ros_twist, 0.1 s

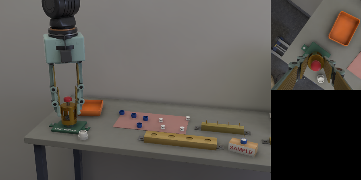R 812 -401 75, 0 0 -100, -87 -49 0, 49. Camera 331 643 544, 22 -91 -34, -97 -23 0

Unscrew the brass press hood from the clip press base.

twist: {linear: {x: 0.000, y: 0.000, z: 0.000}, angular: {x: 0.00, y: 0.00, z: 1.55}}
gripper: {position: 0.043}
